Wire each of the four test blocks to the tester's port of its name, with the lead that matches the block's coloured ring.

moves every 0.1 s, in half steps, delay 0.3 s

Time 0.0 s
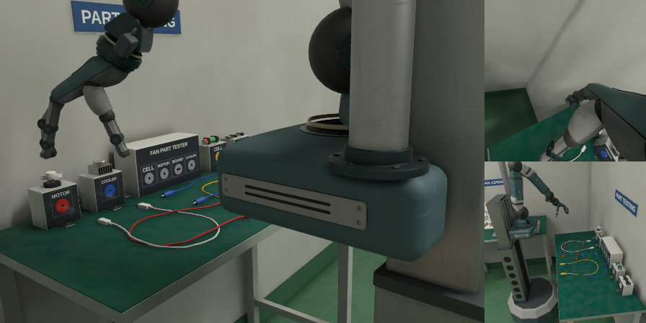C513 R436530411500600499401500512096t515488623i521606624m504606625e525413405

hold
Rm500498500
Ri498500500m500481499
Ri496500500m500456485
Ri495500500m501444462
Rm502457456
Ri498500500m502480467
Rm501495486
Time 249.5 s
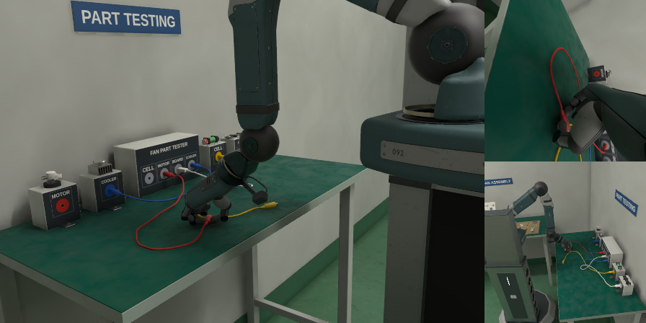C513 R473585475498587550400503491004t518533606i518558607m506544574e509449451

Rm500500497
Rm500500497
Rt502512493m500500497
hold
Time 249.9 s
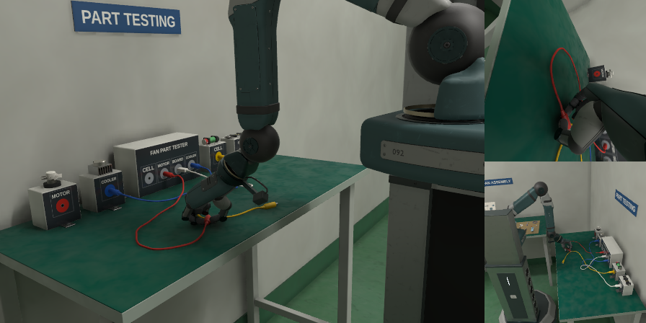C513 R473585475498587550400503491002t517535606i518558606m507544569e509449451

Rm500500497
hold
Rm500500497
hold
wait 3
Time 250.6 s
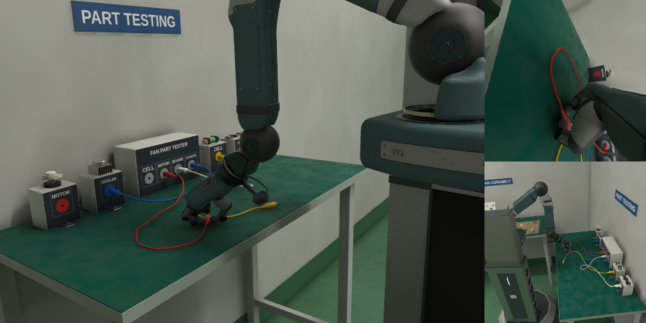C513 R473585475498587550400503491002t518535606i518558606m507544563e509449451

hold
R501486501
R499464501
R479442502503492494500t501512494m500501499
R456430499506484489500t501507496i501493497
R439430496507478484500t501506497i501495498
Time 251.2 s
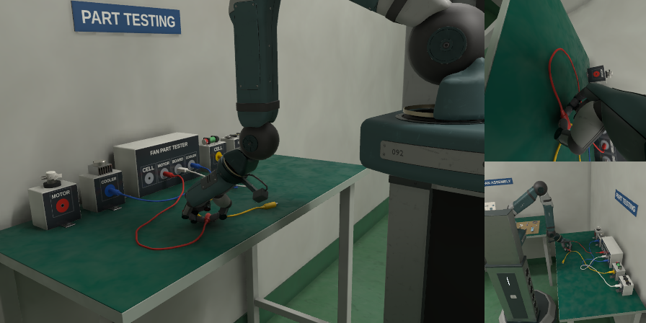C513 R473582475499587550400503491002t518534606i518558607m507544563e511446450

R431438494507474482500
R422452494507472479500i501494498
R414466494507470479500
R408482491507468479500t501508496i501493497
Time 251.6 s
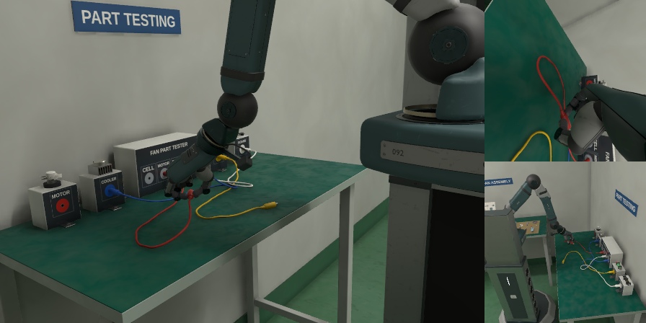C513 R461567475500584554404515476002t518534606i518558607m507545562e518435442

R407494490508466477500t501510495i502491495
R405498488510464479500t501511494i502490494
R407502490508464480500t501512493i502489494
R407506490507466479500t502514492i502488493
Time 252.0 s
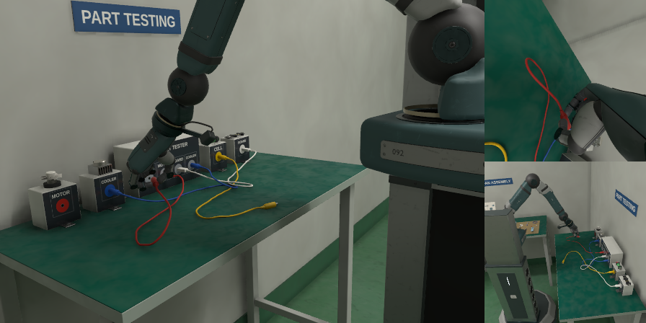C513 R442562474500581558417532455002t518534606i518558607m507545562e513438439

R409510490505468480500
R416516491506470483500
R426522492506474486500
R445520493504480490500
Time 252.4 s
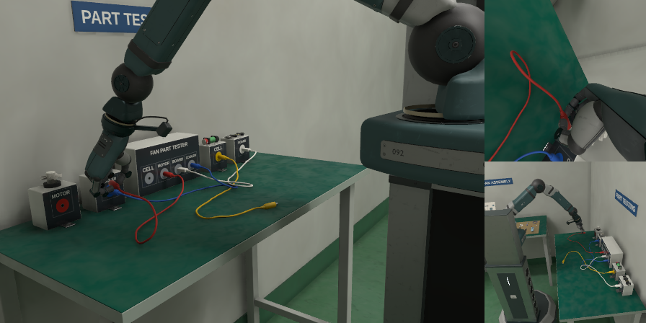C513 R421564472497578563438547438002t518534606i518558607m507545562e502451438

R460514495503486494500
R476506496503490497500
R487504499
R494502500500498500500t501512493i502489494
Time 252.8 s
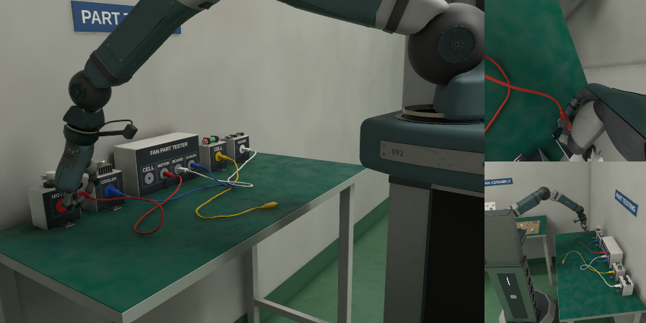C513 R408568471494577564453554431002t518534606i519558607m507545562e495464438

R497500500t501508496i501493496
R499498499500500500500t501506497i501495497
hold
R500500500
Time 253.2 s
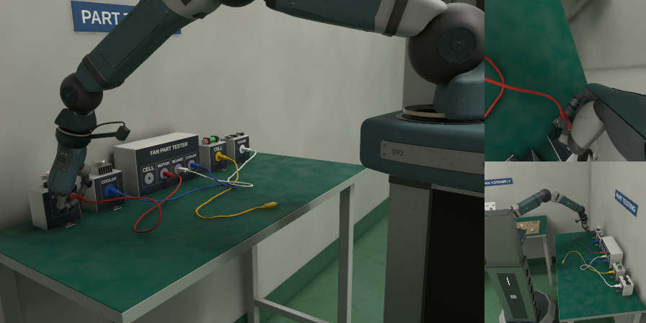C513 R407568471493576564455555430002t518534606i518558607m507545562e494467438

hold
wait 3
R492518506500498497500
R482534513
R475538520500498497500i501494497
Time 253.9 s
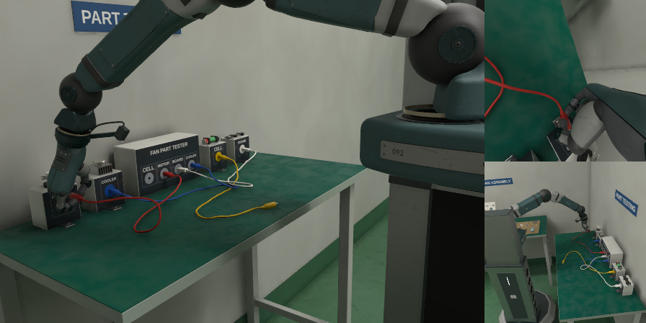C513 R406568470493576564455555430002t518534606i518558607m507545562e494467438

R475528520500498497500t501508496i502493497
R486516511t500507496i501494497
Rt501508496i501493497
R500500500t501507497
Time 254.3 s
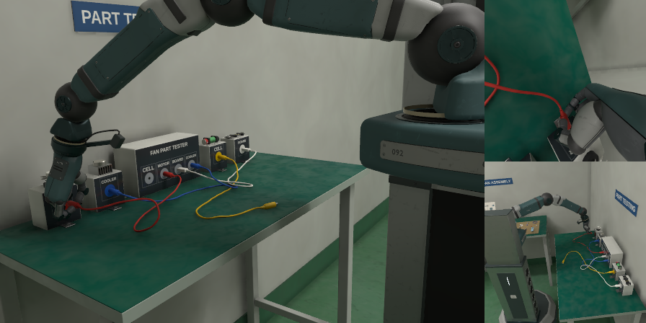C513 R402575474494576564457556429002t518534606i518558607m507545562e490479440

Rt501506497i501495497
hold
hold
R500498500501500501500
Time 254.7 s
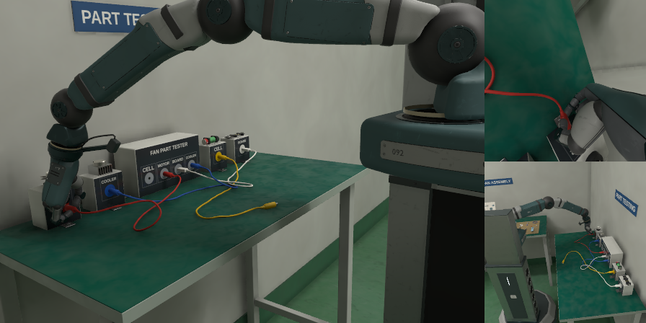C513 R401576474494576564458556429002t518534606i518558607m507545562e490481440

R500496503503500506500
R497496506501500507500
R492498506
R492500506
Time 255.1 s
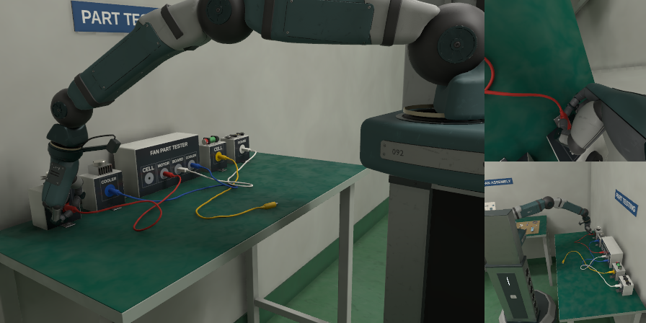C513 R401576475493576565457556429002t518534606i519558607m507545562e490479440

R494502503500500500500
R496502501
hold
R496500501
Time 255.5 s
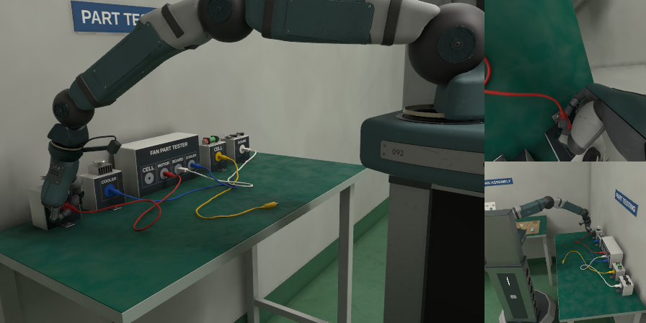C513 R400576476492575565456556430002t518534606i519558607m507545562e490481440

R494500503
R496498504t500507496i501493497
R496498504t500509495i501492496
R496498504t500510495i501491496
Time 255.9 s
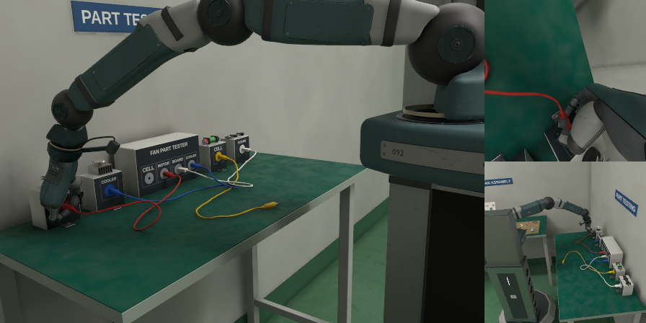C513 R399576476492575565456556430002t519534606i519558607m507545562e490482440

Rt500511494i502490494
R497500503t500513493i502488493
hold
hold
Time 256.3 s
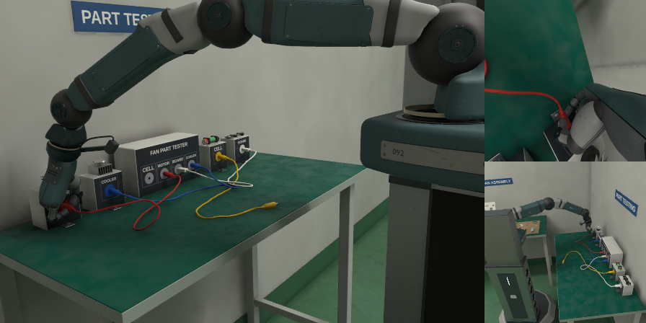C513 R399576476491575565456556430002t519534606i518558607m507545562e490483441

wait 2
R496500504t500516491i503485491
R493500507500502500500t501522487i504480487
R490500507t501522486i504480486
R489502509t501523485i504479485
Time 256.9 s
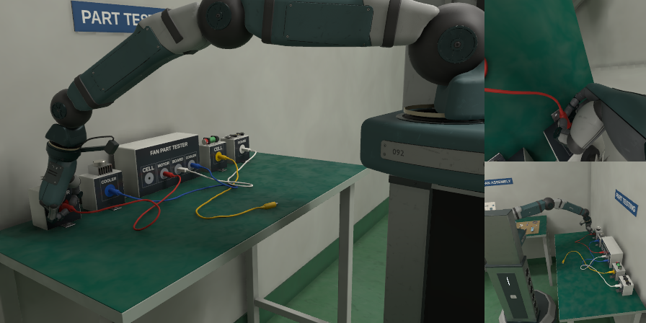C513 R398576476491575565456556430002t519535606i519558607m507545562e490483441

R489502509
R490502507
R490498510
R487498510
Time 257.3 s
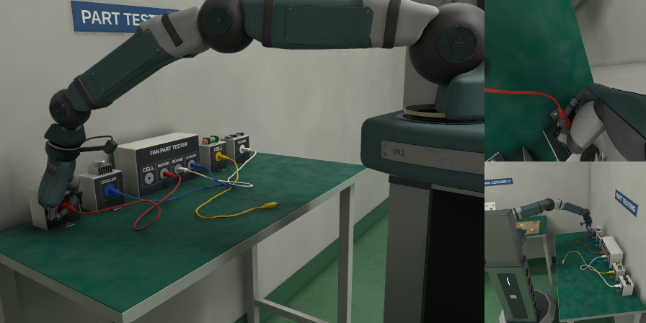C513 R397576477492575565455556430001t520535606i519557607m507545562e489486441

R487494507
R487492504
R492490509
R494492514
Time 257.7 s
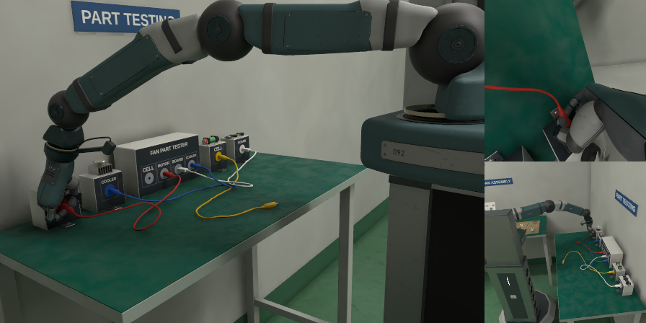C513 R397577478492575565456556430000t522536605i519557607m507545562e489489441

R494496514
R494500514500504503500
R492502511499502501500
R489502509500500500500
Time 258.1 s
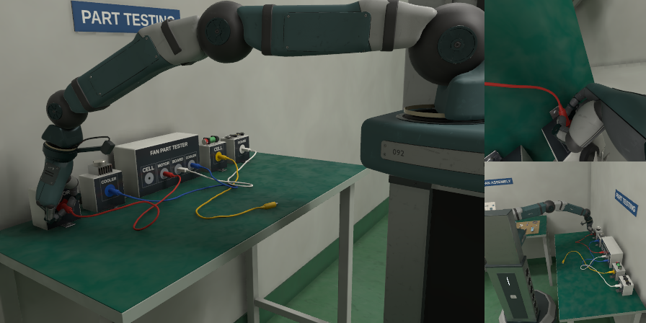C513 R396576478492575565456556430000t523537605i519558607m507545562e489489441

R487500504
R487498504
R489496506
R492496509
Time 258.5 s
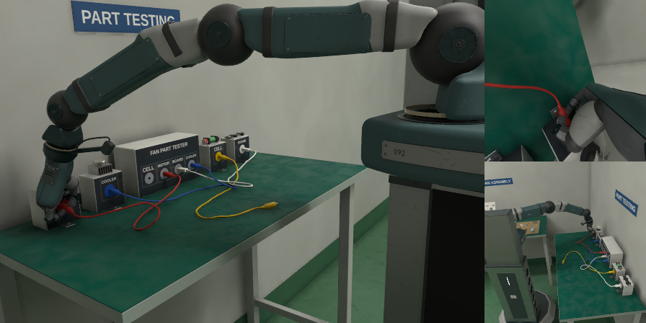C513 R396577478492575565456556430000t523537605i519557607m507545562e489490441

hold
hold
R494498506t498516490i503484490
R497498503t499506497i501494497
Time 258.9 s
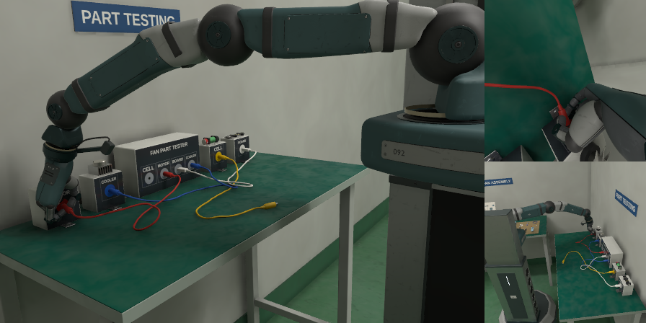C513 R396576478492575565456556430000t523537605i519558607m507545562e489490441

R497500503t500499500i500501500
R499500501t500496501i500503500
Rt500495501i499505500
Rt497492501i499507500m500499505
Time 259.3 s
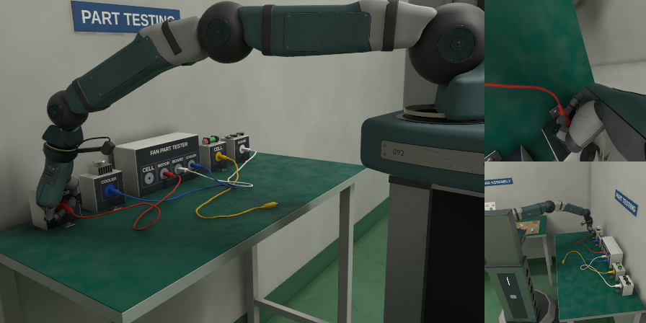C513 R396576478492575565455556430000t524536605i519558607m507545562e489488441

Rt495493501m500498507
Rt495496500m500499508
Rm500500506
Rt498501500m500500505
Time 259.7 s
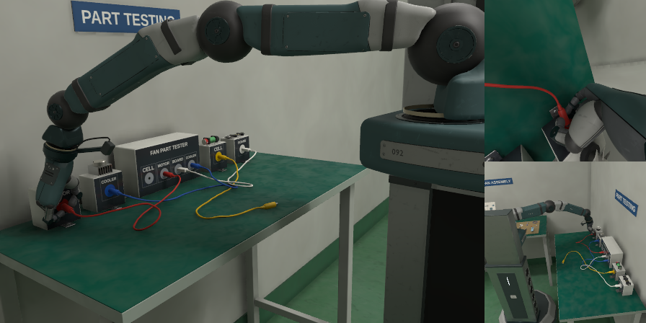C513 R396576478492575565455556430010t522530606i518564607m507544565e489488441

R503500500
R514500491
R527502481500498500500
R534500477
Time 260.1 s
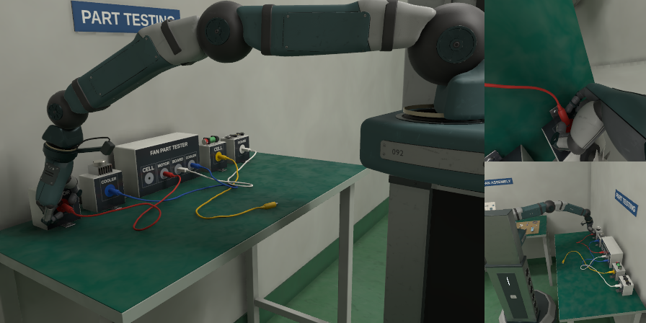C513 R396577478492575565455556430012t518528606i518566607m507543573e489488441

R532500478500498500500
R521502484
R511502491
R504500496
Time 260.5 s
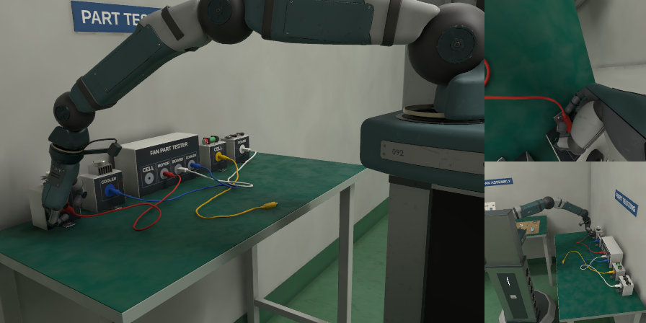C513 R402577474491575565456556430012t518528606i518566607m507543574e491477440

hold
hold
hold
Rt500505500i500496500
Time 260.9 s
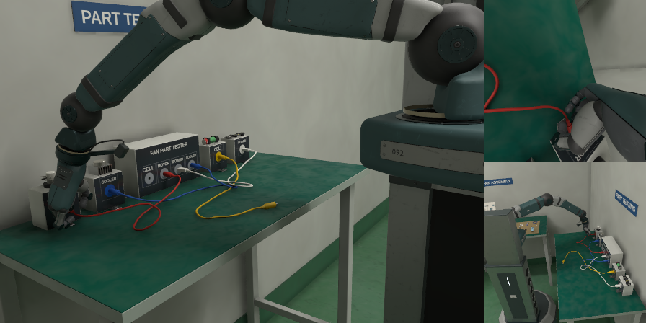C513 R404577473491575565456556430012t518528606i518566607m507543574e491475439

hold
Ri500496500
Ri500496500
Rt500501500i501496500
Rt500501500i501495500
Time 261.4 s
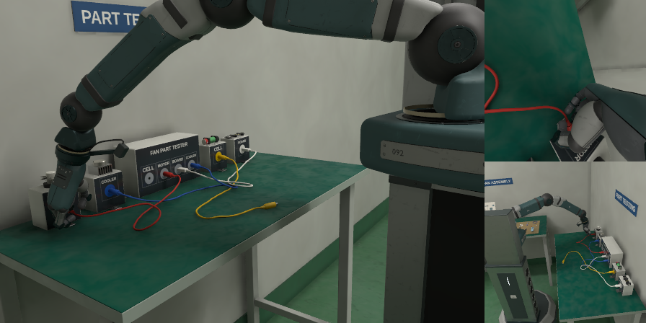C513 R404577473491575565456556430006t518532606i518563607m507543574e491475439

Rt500502500i501495500
Rt500503500i500495500
Rt500503500i500495500
Rt500503500i500495500
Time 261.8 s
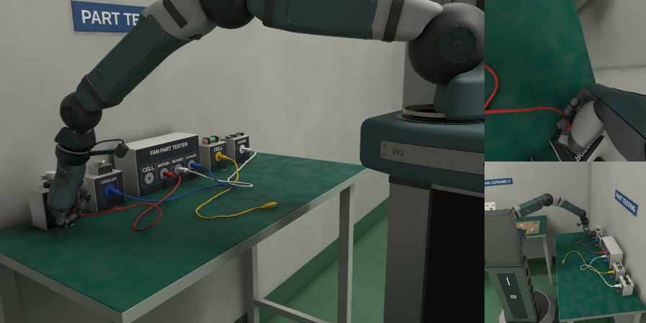C513 R404577473491575565456556430002t518534606i519558608m507543574e491475439

Rt500503500i501495500
Rt500503500i501495499
Rt500504500i501495499
Rt500505499
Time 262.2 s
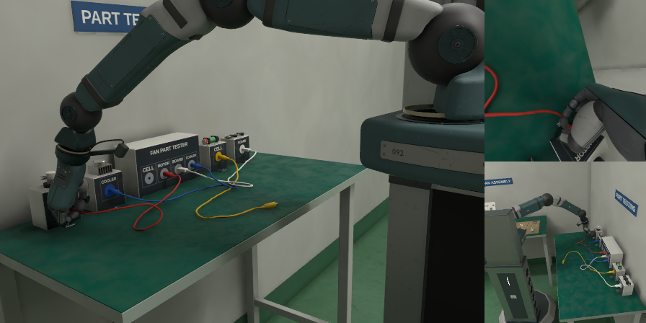C513 R404577473491575565456556430000t518537607i519552608m507543574e491475439

Rt500504497i500496497
Rt501513492i502488491m500500498
R500500500t502520486i504482485m500500497
Rt503522484i505480483m500500497
